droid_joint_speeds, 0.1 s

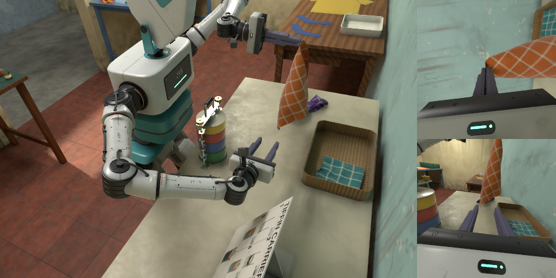R joints 90 58 -104 85 -2 56 -100, 525 -126 192, 9 98 -17, 100 -10 0, 47. L joints 133 42 -101 130 40 -81 4, 541 130 437, 100 -3 -9, -9 1 -100, 2. Torso joints 286. Base. Camera 661 -837 855, -33 67 -66, 92 39 -6

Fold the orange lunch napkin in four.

[0.00, 0.00, 0.00, 0.00, 0.00, 0.00, 0.00, 0.63, 0.00, 0.00, 0.00, 0.00, 0.00, 0.00, 0.00, 1.00, 0.000, 0.000, 0.000, 0.00]
